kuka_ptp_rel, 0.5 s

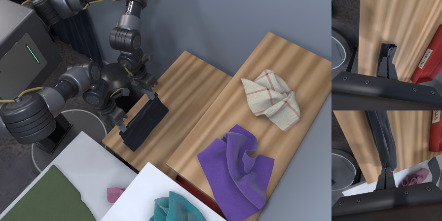R joints 112 -11 -111 101 -72 0 -59, 494 30 890, 34 -7 -94, 92 -18 35, 2. L joints 107 34 -109 121 -70 -12 75, 528 205 890, 35 -6 -94, 92 -18 35, 2. Torso joints 643. Base. Camera 858 -269 1842, -23 41 -88, 90 44 -3

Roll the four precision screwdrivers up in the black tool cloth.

R: PTP_REL {A1 0.82, A2 -1.15, A3 0.30, A4 3.32, A5 0.36, A6 -0.05, A7 4.33}
R: GRIP(2.9)
L: PTP_REL {A1 0.19, A2 0.91, A3 0.01, A4 3.32, A5 -0.61, A6 -0.06, A7 1.84}
L: GRIP(2.6)
